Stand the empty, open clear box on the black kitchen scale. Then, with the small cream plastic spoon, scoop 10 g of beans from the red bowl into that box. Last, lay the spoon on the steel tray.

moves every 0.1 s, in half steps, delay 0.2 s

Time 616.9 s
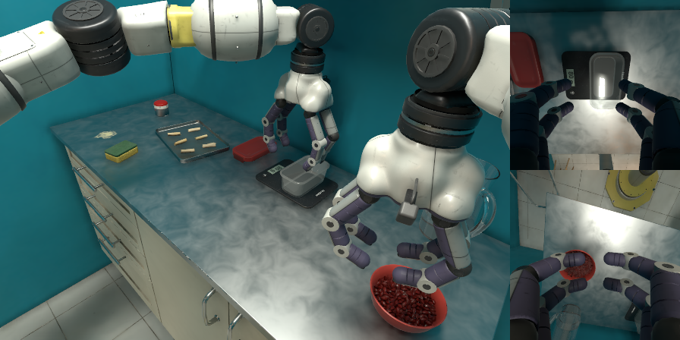C533 R555602338499600498411500545034t529470711i529529711m471529711r471471711e586527225 L528610443500600502571501430103t529564734i529436735m471436735r471564735e412531420

R500538605505470497500t500502499i500496498m500496498r500504498 L391490532e393486557
R498540606505470497500t500507497i500488495m500488495r500512495 L391492532e398490549
R497542609505470497500t500497503i500507504m500507504r500493504 L389492533e396492543
R497540609505470497500 L390492535e399494536
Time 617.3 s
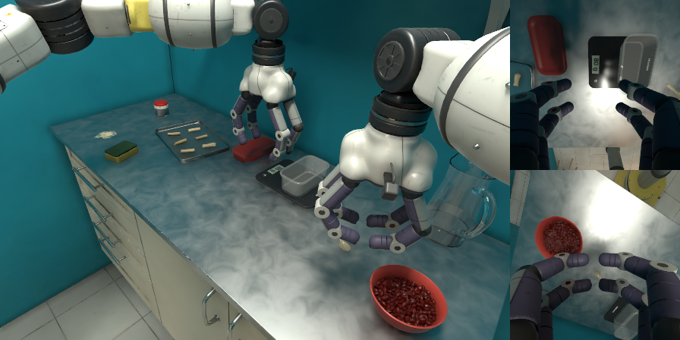C533 R554610360499600498403499523015t529478708i529518706m471518706r471481706e582531247 L505608450502600502571500429103t529564734i529436735m471436735r471564735e387526435

R500538605505470497500 L391492532e402496531
R500540605505470497500 L391492532e403498525
R498544603505472497500 L391490532e403500521
R496552583505478497500 L391492532e402502517
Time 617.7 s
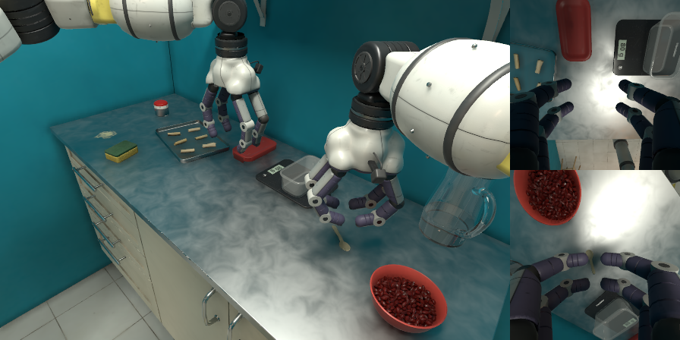C533 R554619383499600498400499500024t529475710i529524710m471524710r471476710e575537269 L482606457502600502571500429103t529564734i529436735m471436735r471564735e363523443

R499556559507484495500 L391492532
R503554532507492495500 L391490532
R502548513 L389490533
R499528503 L395492531e411508501
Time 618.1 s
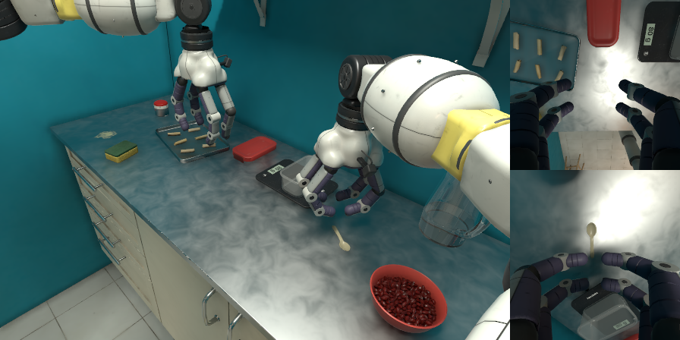C533 R553630401499600498402498482025t529474711i529525710m471525710r471475710e566544285 L459604464502600501571499429103t529564734i529436735m471436735r471564735e340523447

R502510499 L400490528e417504496
L421492523e439504496
L445498516
R501502502500498500500 L472502509
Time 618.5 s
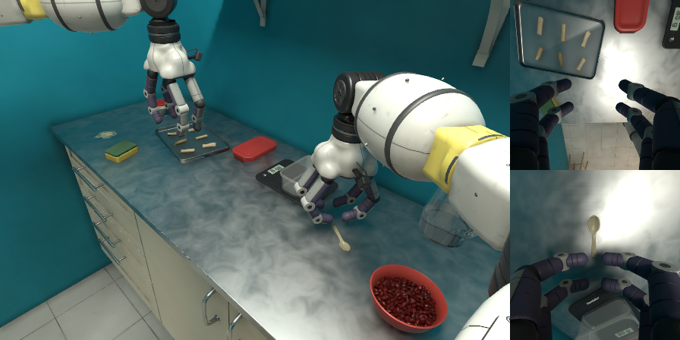C533 R553636403500600500402500482025t529474711i529525710m471525710r471475710e567548286 L436602470502600501571499429103t529564734i529436735m471436735r471564735e319526448

L492502503
hold
hold
R500514500500496500500t500499500i500501500m500501500r500499500 Lt500497500i500503500m500503500r500497500
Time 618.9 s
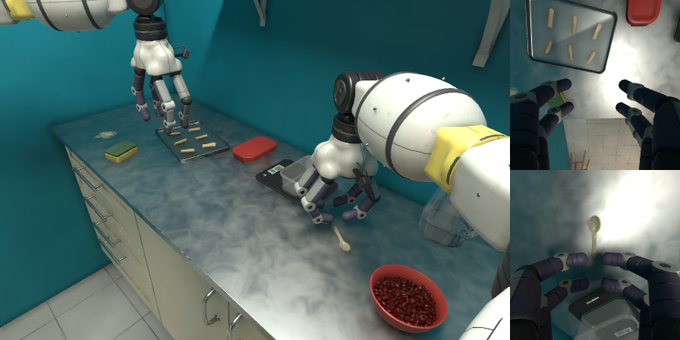C533 R553636403500600500402500481025t529474711i529525710m471525710r471475710e567548286 L428601472502600500571499429103t529564734i529436735m471436735r471564735e312527447

R500526500500490500500e499506503 Li500504500m500504500r500496500
R500530500500490500500i500501500m500501500 Lt500496500i500504500m500504500r500496500
R501524502500492500500 Lt500499500
R500518500 Lt500495499i500506499m500506499r500494499
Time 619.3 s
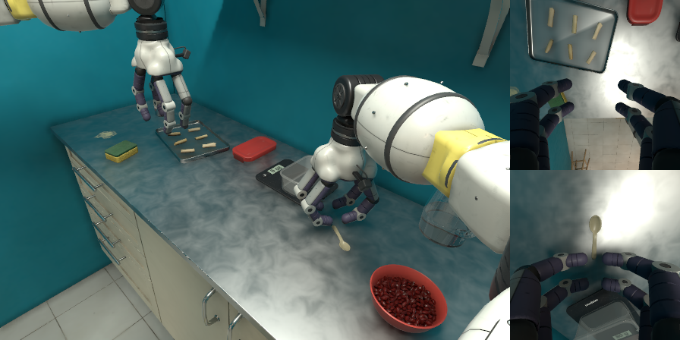C533 R553639403500600500403500477026t529474711i529526710m471526710r471474710e567549286 L429601472500600500571500430099t529562734i529438735m471438735r471562735e313527447

R500516500 Lt500495500i500505500m500505500r500495500
R500514500 Li500505500m500505500r500495500
R500512500 Lt500496501i500505501m500505501r500496501
R500506500 Lt500499500i500501500m500501500r500499500
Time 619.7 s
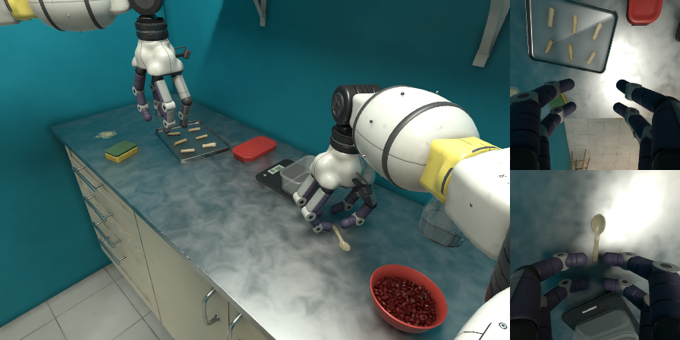C533 R554643403500600500404500474027t529474711i529526710m471526710r471474710e567551286 L429601472500600500571500430089t529557734i529443734m471443734r471556734e313527447

Lt500496499i500505499m500505499r500494499
Rm500501501r500499501 Lt500499500i500501500m500501500r500499500
Ri500501501 Lt500497500i500505500m500505500r500496500
Lt500501500i500500501m500500501r500500501
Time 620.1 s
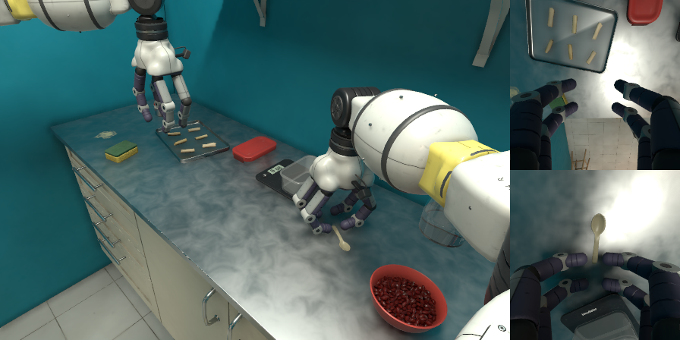C533 R554644403500600500403500474027t529474710i529526710m471526710r471474710e567552286 L429601472500600500571500430081t529554734i529447734m471447734r471552734e313527447

R500506500 Lt500499500m500499500r500501500
R500508500 Li500498500
hold
Rt500499501
Rm500502501
Ri500502501r500498501
Rt500505501i500496501m500496501r500504501
Rt500505500
Ri500495500m500495500r500505500
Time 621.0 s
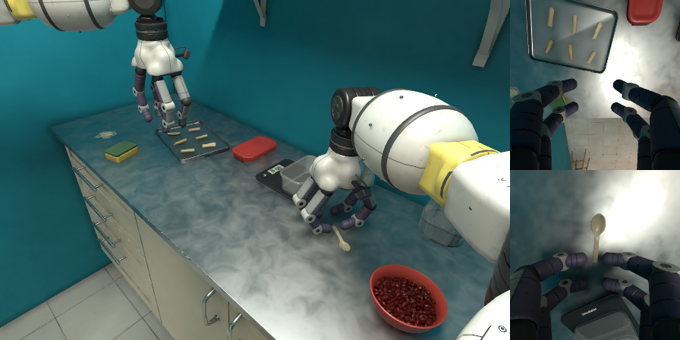C533 R554644403500600500403500474027t529474710i529526710m471526710r471474710e567552286 L429601472500600500571500430078t529551734i529448735m471448734r471552734e313527447

Rt500503500i500495500m500495500r500505500
Rt500503500i500495500m500495500r500505500
Rt500503500i500495500m500495500r500505500
Rt500503500i500495500m500495500r500505500
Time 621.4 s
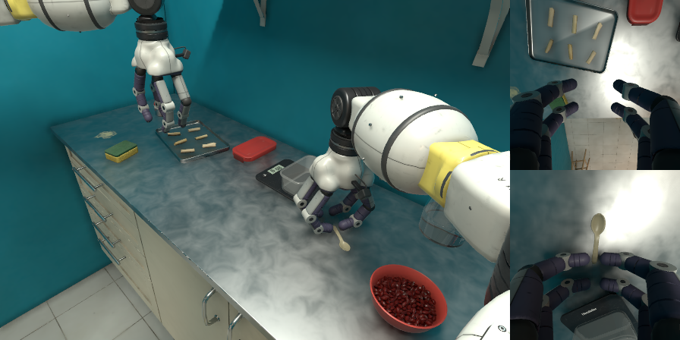C533 R553644403500600500403500474018t529478710i529522710m471522710r471478710e567552286 L429601472500600500571500430078t529551734i529448735m471448734r471552734e313527447

Rt500503500i500496500m500496500r500504500
Rt500503501i500496501m500496501r500504501
Rt500504501i500496501m500496501r500504501
Rt500504501i500496501m500496501r500504501
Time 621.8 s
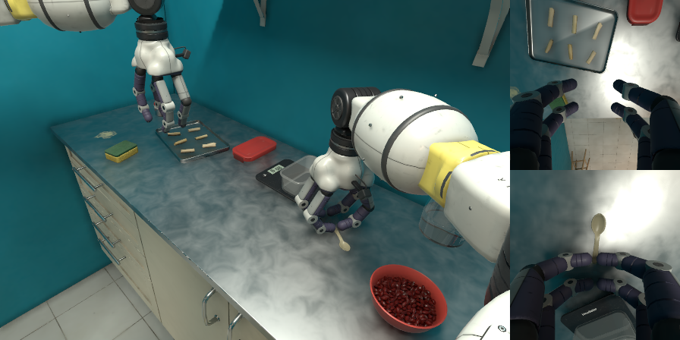C533 R554644403500600500403500474008t529482710i529516710m471516710r471484710e567552286 L429601472500600500571500430078t529551734i529448735m471448734r471552734e313527447

Rt500500499i500499500m500500499r500500499
Rt500501498i500497498m500498498r500502498
R500510500501500502500i500496497m500497497r500503497
Rt500502499r500503499
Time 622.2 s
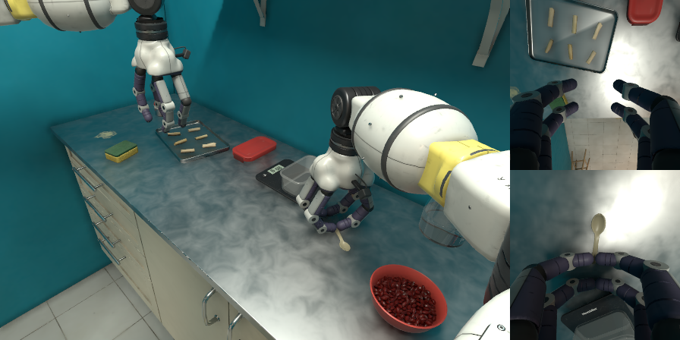C533 R554644403500600500403500474002t529485711i529513711m471512711r471488711e567552286 L429601472500600500571500430078t529551734i529448735m471448734r471552734e313527447

hold
Rm500498499
hold
hold
R500496500 Lt500499500i500503500m500502500r500498500
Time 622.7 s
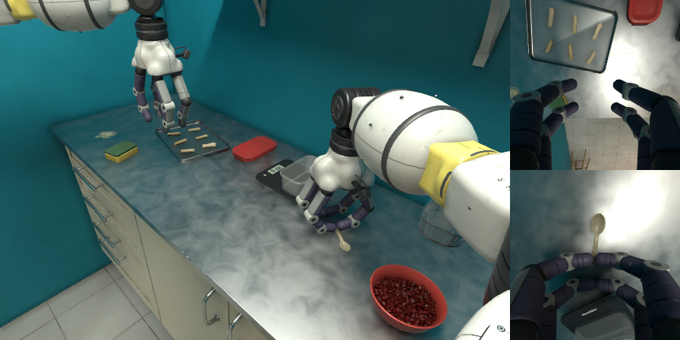C533 R554645403500600500403500474002t529485710i529513710m471511709r471489709e567552286 L429601472500600500571500430078t529551734i529448735m471448734r471552734e313527447

R500484500 Lt500496500i500507499m500507499r500493499
R502468499t500503499i500496499m500497499r500503499 Lt500496497i500505495m500505496r500495496
R502452496e502476492 Lt500495493i500506490m500505491r500495491
R504434485507498503500e517464469 Lt500499500i500499500m500501500r500499500
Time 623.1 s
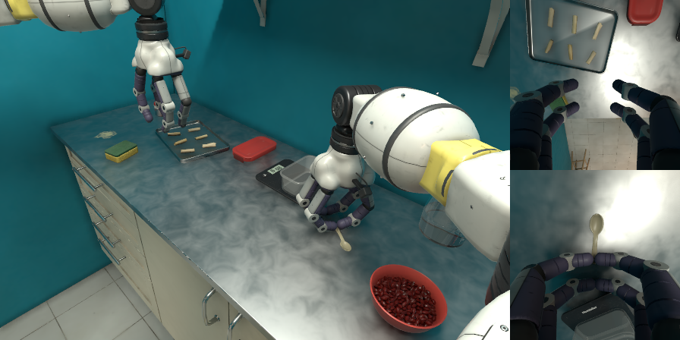C533 R554642403500600500403500474001t529485710i529512709m471511709r471489710e567551286 L429601472500600500571500430071t529549734i529452734m471452734r471548734e313527447

R508422470512494504500e535456435 Lt500496499i500503500m500504499r500496499
R515432448520492508500e556466398 Lt500496491i500504490m500504490r500496490
R517450437527492511500e568486370 Lt500496490i500504490m500503490r500497490
R522460429528490512500e567492354 Lt500498491i500501491m500501491r500499491
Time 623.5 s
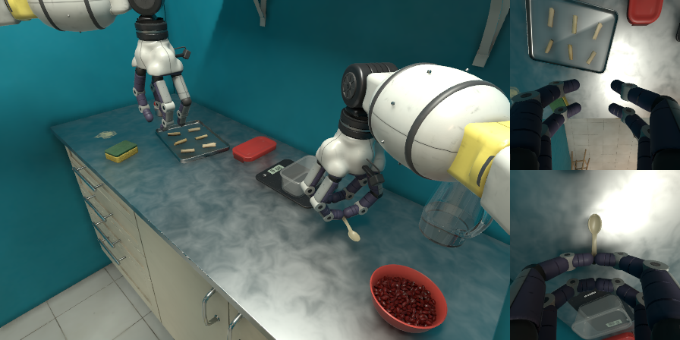C533 R555628399499600507404501471000t529486710i529512710m471511709r471489710e571544279 L429601472501600500571500430063t529544731i529456730m471457730r471543730e313527447

R524460425529488514500e559502350 Lt500498493i500503490m500503490r500497490
R523458424529488517500e550506347 Lm500504491r500496491
R525460420529488517500e541518345 Lt500498496i500504494m500504494r500496494
R526462419529488517500e531526345 Lt500492494i500504498m500504498r500496498
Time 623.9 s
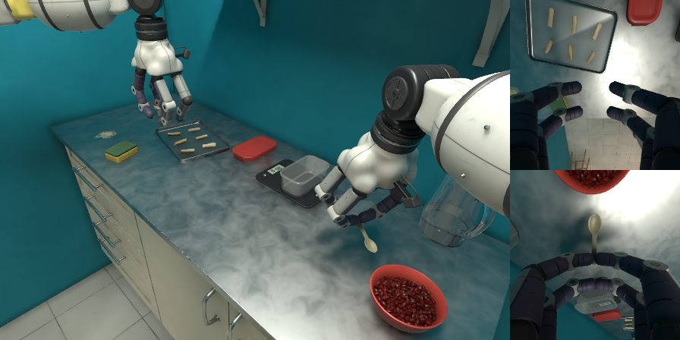C533 R559619385492596528407502464000t529486710i529512710m471511710r471489710e584541250 L429601472501600500571499430052t529540717i529462714m471462714r471538714e313527447

R529462415530488518500e522532342 Lt500497495i500504499m500504499r500496499
R530464414531488520500e512542346 Lt500493497i500505500m500506500r500494500
R529476419531490520500 Lt500499499i500505500m500505500r500495500
R527492430528490520500 Lt500495500i500505500m500505500r500495500
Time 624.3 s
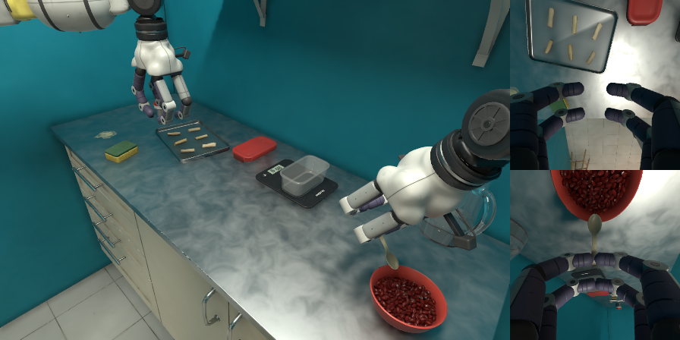C533 R563610369479586547410502457000t529486710i529512710m471511710r471489710e591545216 L429601472501600500571499430042t529535711i529467711m471467711r471533711e313527447

R520510452524494517500 Li500505500m500505500r500495500
R512522475519496514500 Lt500496500m500503500r500497500
R503520491510498508500 Lt500497500
Lt500500499i500502499m500502499r500498499
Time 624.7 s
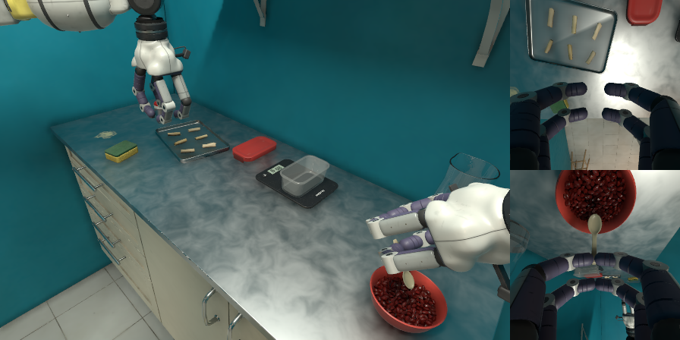C533 R568608357468572561412501453000t529486710i529512710m471511710r471489710e591556189 L429601472501600500571500430031t529529711i529473711m471473711r471527711e313527447

R500500500 Lt500499499i500505498m500505498r500495498
R500500500498500501500 Li500501499m500501499r500499499
L500500500t500497499i500503499m500503499r500497499
Lt500498501i500498501m500497501r500503501
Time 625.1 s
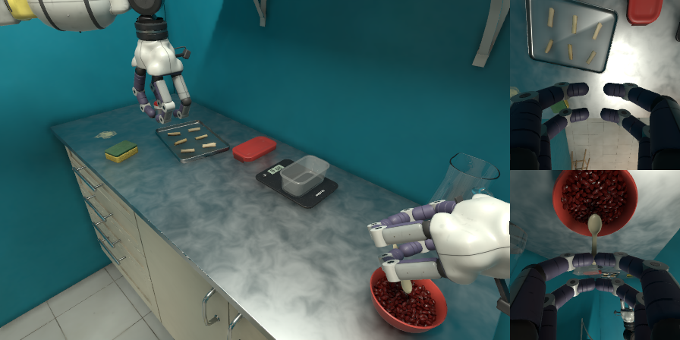C533 R568610356466569563412500452000t529486710i529512710m471511710r471489710e590560185 L429601472500600500571500430026t529528710i529476709m471477710r471523710e313527447

Lt500499501i500498501m500498501r500502501
hold
R498512501i500496498m500496499
R496528508501500502500
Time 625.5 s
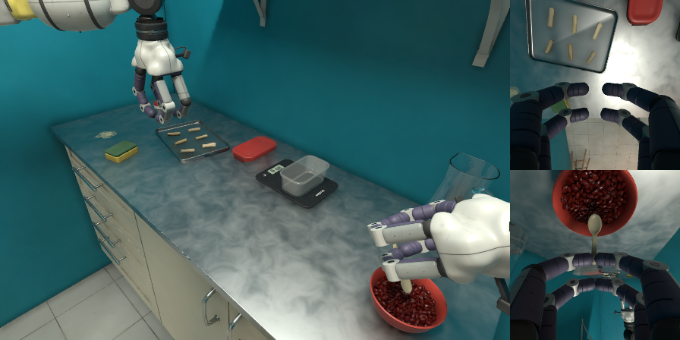C533 R568610356465569563412500452000t529486710i529512710m471511710r471489710e590560186 L429601472500600500571500430025t529526711i529475710m471475710r471525710e313527447

R492542510r500504498
R496544508499500498500t500503499e502510506
R500538500495500496500e501496509
R503534493491500494500
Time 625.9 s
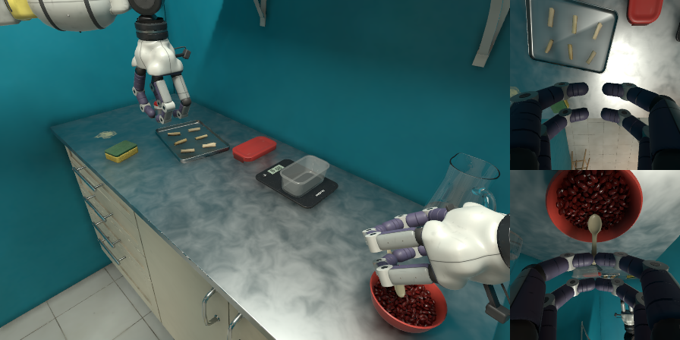C533 R567616358465569563412499452000t529486710i529512710m471511710r471489710e591562187 L429601472500600500571500430025t529526711i529475710m471475710r471525710e313527447

R505530489487500492500
R505524489483500490500
R505520489476500487500
R506520491474500487500
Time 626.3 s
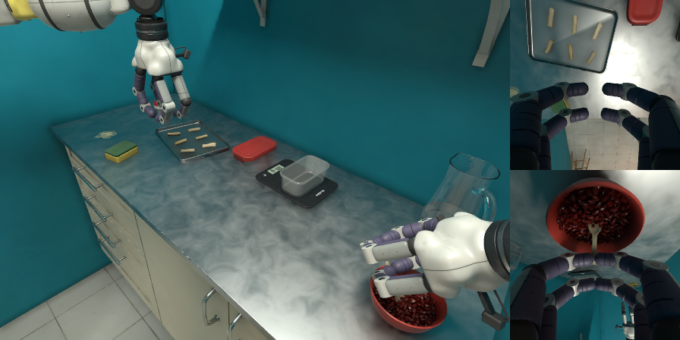C533 R568623356468575558412500452000t529486710i529512710m471511710r471489710e591561189 L429601472500600500571500430025t529526711i529475710m471475710r471525710e313527447

R507516493473500485500
R504516492471500483500e502458567
R501510497470500482500
R498508501469500483500
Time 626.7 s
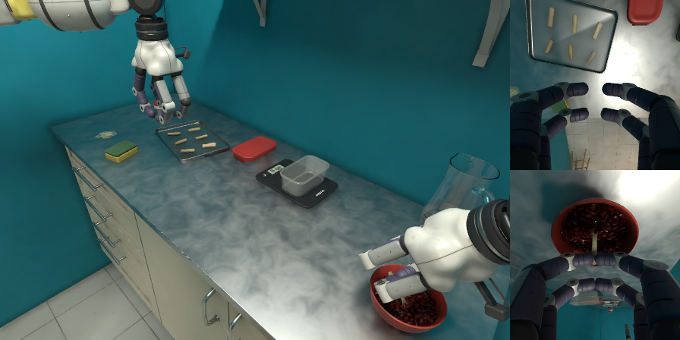C533 R569628353476587543412499452000t530486710i529512710m471511710r471489710e592556197 L429601472500600500571500430025t529526711i529475710m471475710r471525710e313527447

R499506503469500483500
R500504507470500482500
R496500508470500482500
R494496509469500483500e482456597
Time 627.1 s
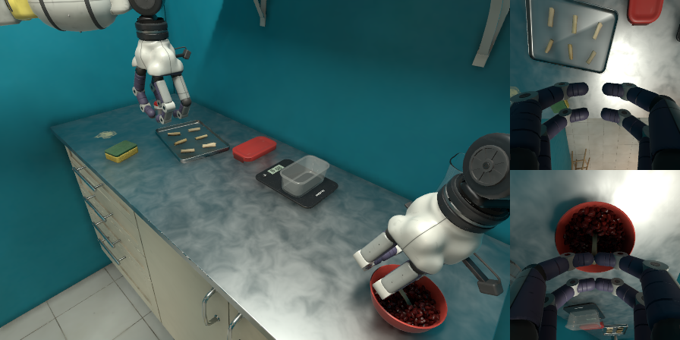C533 R570630352486596524412499452000t530486710i529512710m471511710r471489710e592548212 L429601472500600500571500430025t529526711i529475710m471475710r471525710e314527447

R494494509473500485500e480456587
R496486508479498488500
R498478504486498490500
R498474501
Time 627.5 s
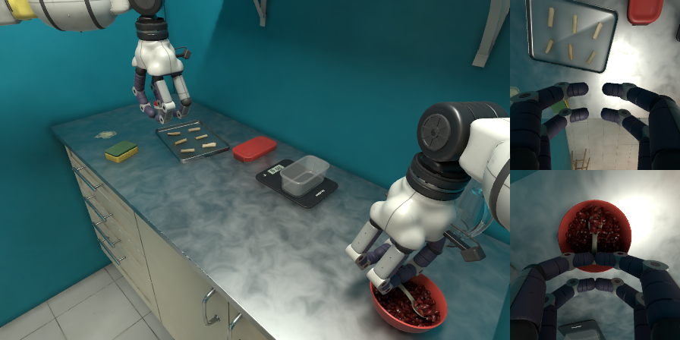C533 R570630353497600504412499452000t530486710i529512710m471511710r471489710e588540230 L429601472500600500571500430025t529526711i529475710m471475710r471525710e314527447

R500478500
hold
hold
hold
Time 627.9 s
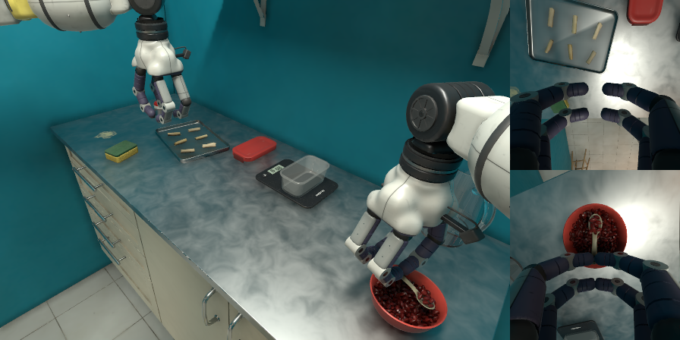C533 R570625353500600500413500452000t530486710i529512710m471511710r471489710e587536236 L429601472500600500571500430025t529526711i529475710m471475710r471525710e313527447

hold
hold
hold
hold
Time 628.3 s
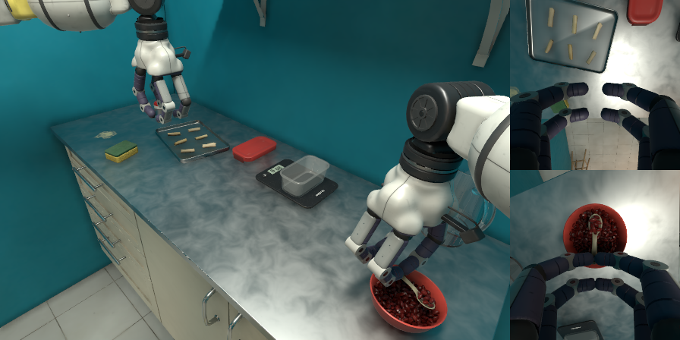C533 R570625353500600500413500451000t530486710i529512710m471511710r471489710e587536236 L429601472500600500571500430025t529526711i529475710m471475710r471525710e313527447

R494490512
R488480525
R481474542
R475476556e480480555
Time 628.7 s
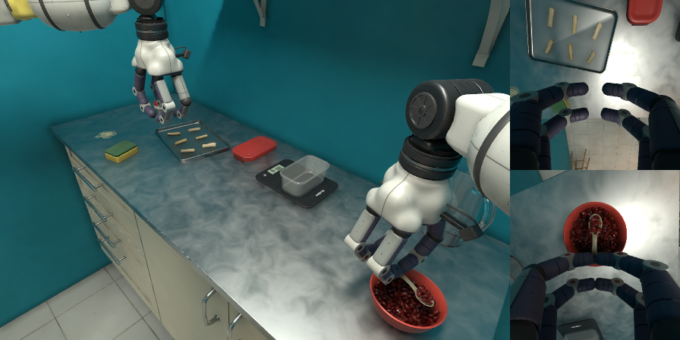C533 R569624354500600500413500451000t530486710i529512710m471511710r471489710e586536237 L429601472500600500571500430025t529526711i529475710m471475710r471525710e313527447

R468486570
R462492582
R458498587e465496587
R458500590e461496588
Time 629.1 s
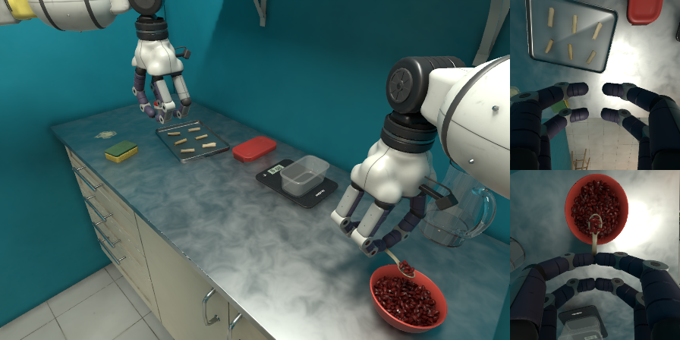C533 R563620367499600500413499451000t530486710i529512710m471511710r471489710e582533249 L429601472500600500571500430025t529526711i529475710m471475710r471525710e314527447

R458500590e459498584
R459500589e458502580
R460500591e454504581
R460500591e450506579
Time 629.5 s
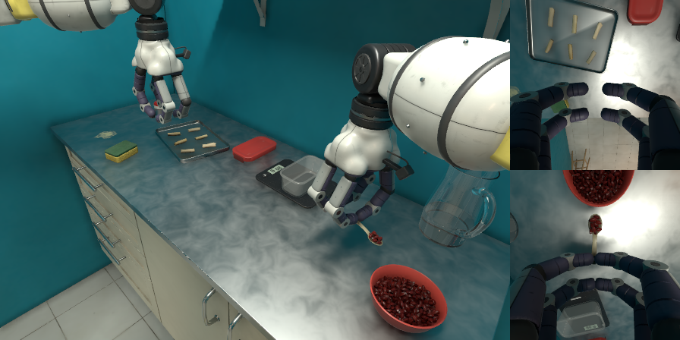C533 R554619386499600498413498451000t530486710i529512710m471511710r471489710e574533269 L429601472500600500571500430025t529526711i529475710m471475710r471525710e314527447

R458502590e445508579
R459502589e441508577
R459498589e436508576
R459498592e429510576
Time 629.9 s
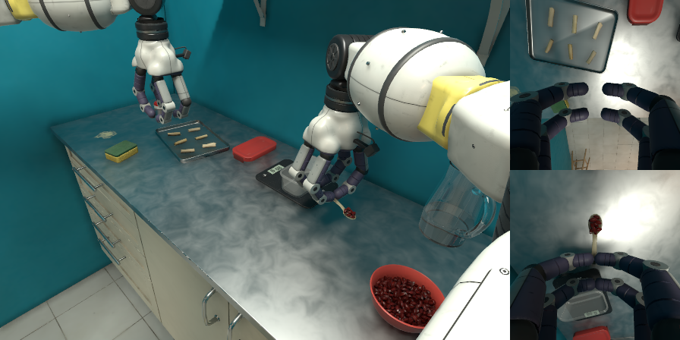C533 R546619404499600498413498451000t529486710i529512710m471511710r471489710e562535288 L429601472500600500571500430025t529526711i529475710m471475710r471525710e314527447

R459502592e421514576
R460502591e413516577
R461500588
R463498587e395532573
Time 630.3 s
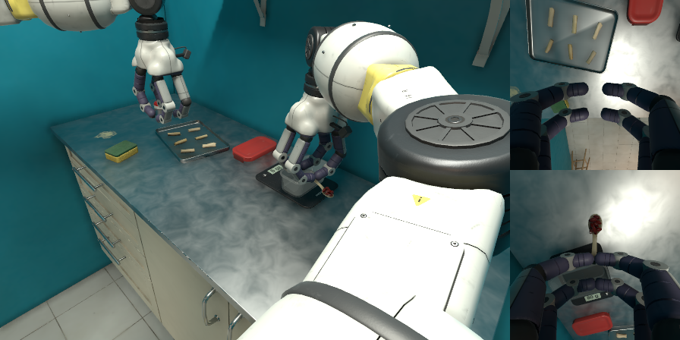C533 R536619425498600498413497451000t530486710i529512710m471511710r471489710e544538307 L429601472500600500571500430025t529526711i529475710m471475710r471525710e314527447

R460498586512500492500e409528558
R460494586519498489500e438510533
R460488583525498490500e465498517
R463484577525498495500e488492501
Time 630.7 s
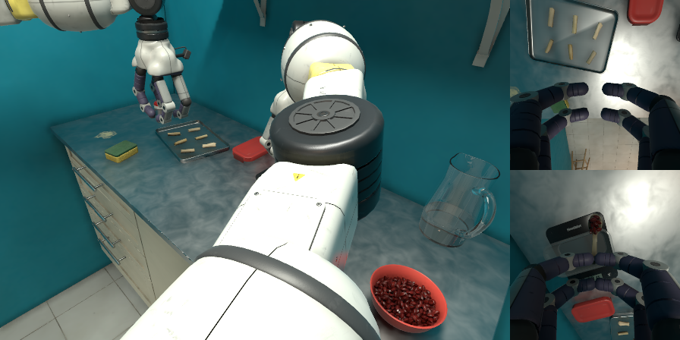C533 R527619443499600501413500451000t530486710i529512710m471511710r471489710e521545324 L429602472500600500571500430025t529526711i529475710m471475710r471525710e314527447

R478486556522500504500
R497492531519502516500
R512494511520502522500
R516492499523500523500
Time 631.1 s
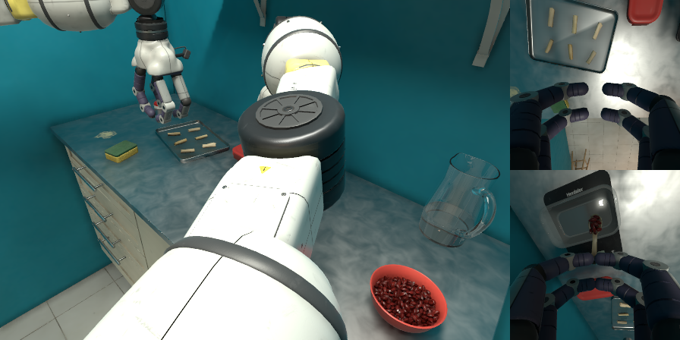C533 R520616457498599515413506451000t530486710i529512710m471511710r471489710e512546328 L428601472500600500571500430025t529526711i529475710m471475710r471525710e313527447

R515488490528500522500
R513486484530500523500e647518406
R515486480532498522500e633524403
R514486478533498523500e622538399
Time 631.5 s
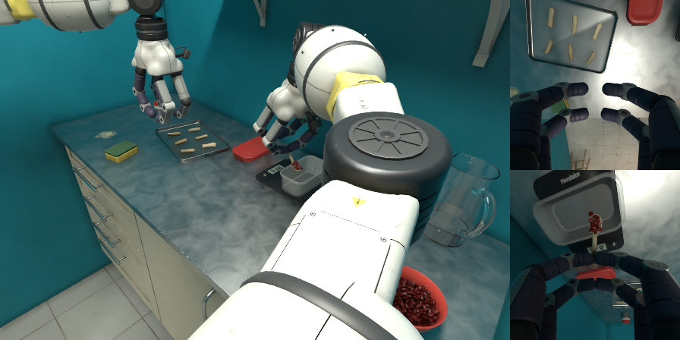C533 R521615458485594531412502452000t529486710i529512710m471511710r471489710e533547317 L429601472501600500571500430025t529526711i529475710m471475710r471525710e313527447

R515488475534498525500e613552395
R516490474536498524500
R518492473536498524500
R515494473533498523500
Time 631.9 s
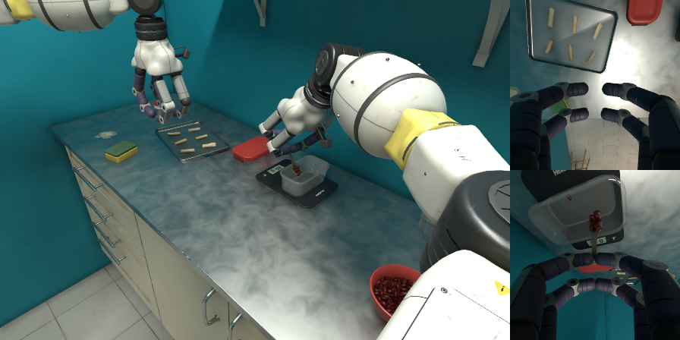C533 R523612455473581552412502452000t529486710i529512710m471511710r471489710e558553297 L429601472501600500571500430025t529526711i529475710m471475710r471525710e313527447

R515496475529498521500
R511498480523498516500
R508500487515498511500
R505498494
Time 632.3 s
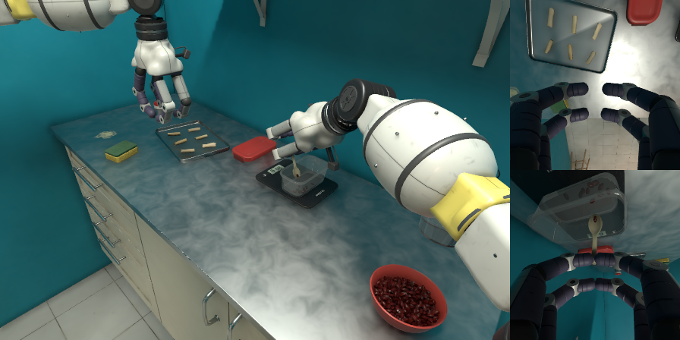C533 R525610450464564568412501452000t530486710i529512710m471511710r471489710e573567279 L429601472501600500571500430025t529526711i529475710m471475710r471525710e313527447

hold
hold
hold
hold
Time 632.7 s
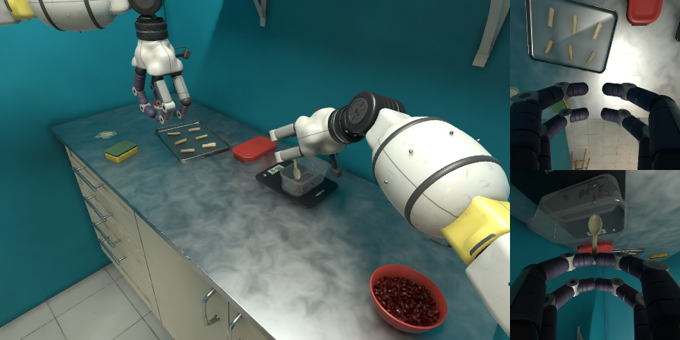C533 R526609449461559571412500452000t530486710i529512710m471511710r471489710e576572274 L429601472500600500571500430025t529526711i529475710m471475710r471525710e313527447

hold
R496482505e497482507
R495462506499500498500e495468513
R502450489495500496500e502458499
